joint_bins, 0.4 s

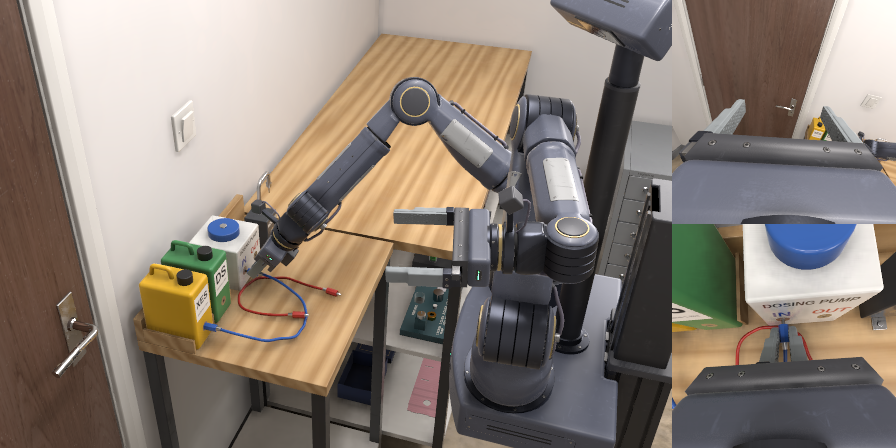R joints -13 58 5 85 96 -28 82, 648 -57 49, 58 0 -81, 0 -100 0, 13. L joints 94 -54 -12 128 81 93 91, 230 356 496, 98 17 -7, 17 -98 9, 110. Torso joints 553. Base. Camera 45 1180 1103, 26 -78 -56, -95 -32 0

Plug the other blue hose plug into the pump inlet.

131 131 131 120 134 126 118 0 128 128 129 128 128 128 128 255 128 128 128 128
